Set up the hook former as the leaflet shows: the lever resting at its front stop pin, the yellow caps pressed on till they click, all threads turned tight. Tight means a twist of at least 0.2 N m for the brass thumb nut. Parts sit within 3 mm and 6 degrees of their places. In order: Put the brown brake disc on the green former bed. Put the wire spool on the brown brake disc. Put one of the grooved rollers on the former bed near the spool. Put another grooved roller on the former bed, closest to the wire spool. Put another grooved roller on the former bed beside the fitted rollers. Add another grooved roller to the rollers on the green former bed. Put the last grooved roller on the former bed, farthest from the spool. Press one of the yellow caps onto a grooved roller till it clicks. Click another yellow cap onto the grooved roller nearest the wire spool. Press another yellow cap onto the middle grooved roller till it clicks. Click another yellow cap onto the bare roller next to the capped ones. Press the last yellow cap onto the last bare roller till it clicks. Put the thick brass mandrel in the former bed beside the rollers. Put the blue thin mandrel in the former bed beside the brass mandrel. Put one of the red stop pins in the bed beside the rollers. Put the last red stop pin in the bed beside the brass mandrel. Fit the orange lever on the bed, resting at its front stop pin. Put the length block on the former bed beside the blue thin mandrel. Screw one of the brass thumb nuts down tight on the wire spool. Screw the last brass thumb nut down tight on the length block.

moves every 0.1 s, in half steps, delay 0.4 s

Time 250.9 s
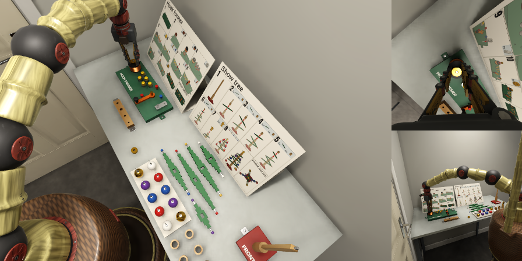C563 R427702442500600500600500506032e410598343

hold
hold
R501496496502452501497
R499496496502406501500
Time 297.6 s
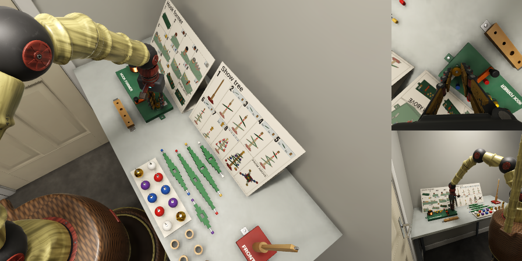C563 R459709384500600501408500540024e427567313

R503496497500594500500
R503496497500580500500
R503496497500568500500
R503496497500558500500
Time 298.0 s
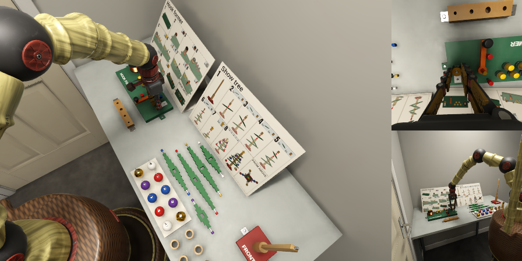C563 R459709384500600501466499594024e427568313

R503496497500548500500
R503496497500540500500
R503496497501532498500
R501496496501524498500
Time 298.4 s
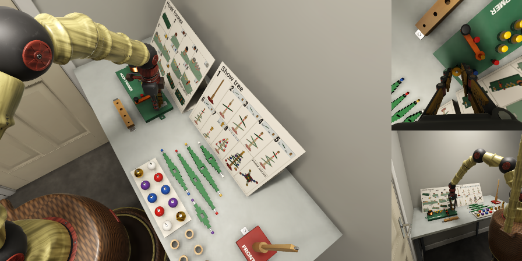C563 R459709384500600501515499599024e427568313

R501496496
hold
hold
R501496498500530500500
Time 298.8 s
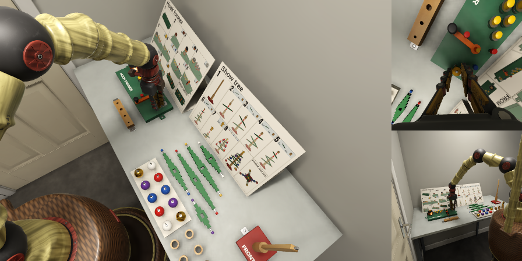C563 R459709384500600501537499593024e427568313

R501496498500560500500
R501496498500574500500
R502496499500574500500
R503496497500574500500
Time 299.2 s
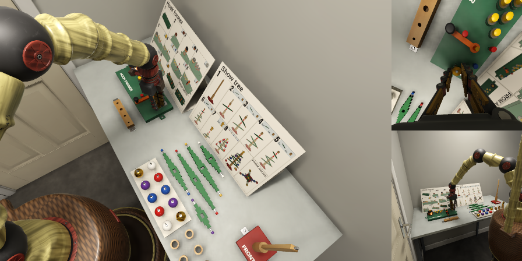C563 R459709384500600501544499590024e427568313

R503496497501574498500
R504496495501574498500
R502496494501570498500
R502496492500548500500
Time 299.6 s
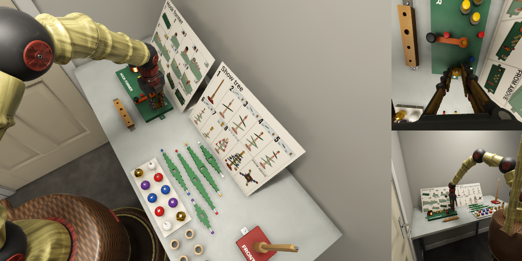C563 R459709384500600500583500556024e427568313

hold
hold
R501496498500500500500
hold
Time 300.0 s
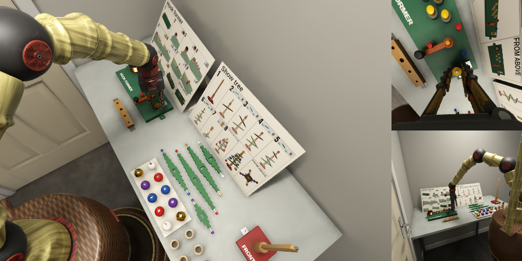C563 R459709384500600501599500515024e427568313

hold
hold
R499496498
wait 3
R501496498500500500510
R501496498500500500509
hold
hold
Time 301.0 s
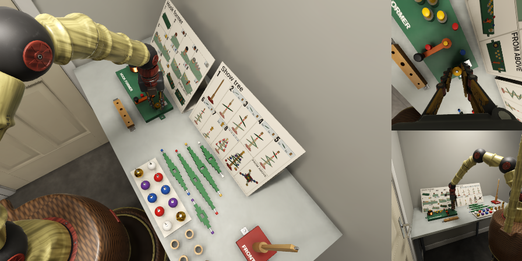C563 R459709384500600501599500514024e427568313

hold
hold
R499496496
R499486496
R501472496500502500527
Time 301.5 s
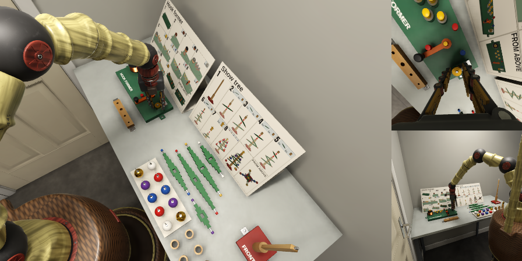C563 R459709384500600501599500514033e427568313

R499456489
R492444475
R485436463
R484434460
R483436462
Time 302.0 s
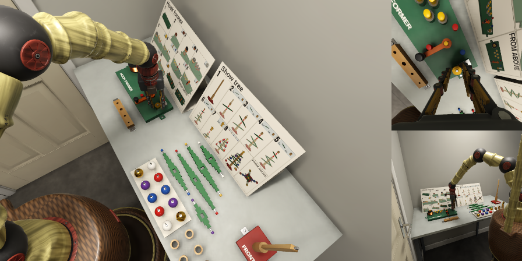C563 R459706384500600501599500513033e426565311

R485438463
R487446472
R494456486
R499472496
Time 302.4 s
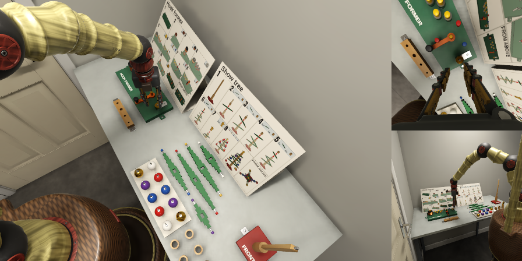C563 R456693377500600501599499513046e422555301

hold
hold
hold
R499494496
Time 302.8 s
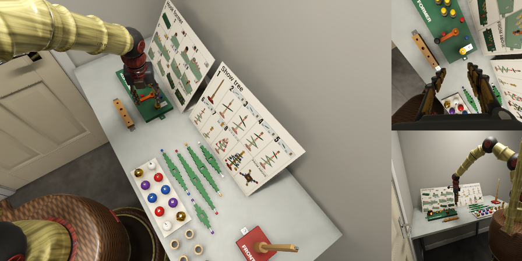C563 R454683372500600501599499513060e419549296

hold
hold
hold
hold
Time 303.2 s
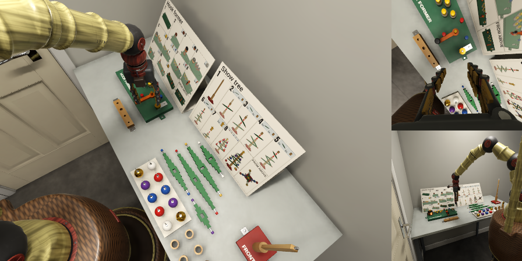C563 R454683372500600501599500513060e419549296

hold
hold
hold
hold
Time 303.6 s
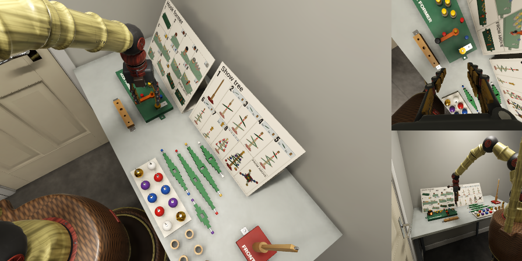C563 R454683372500600501599500513060e419549296

hold
hold
hold
hold
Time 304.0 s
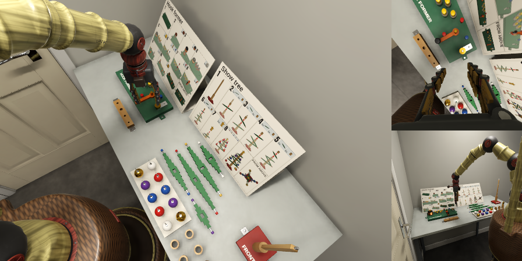C563 R454682372500600500599500513060e419549296

hold
hold
hold
hold
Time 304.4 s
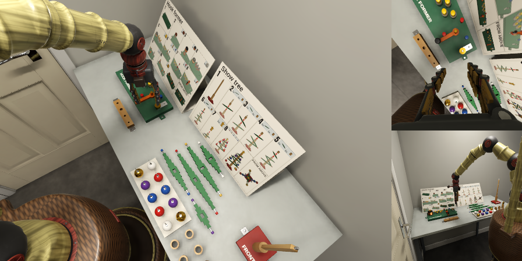C563 R454682372500600501599500513060e419549296

done
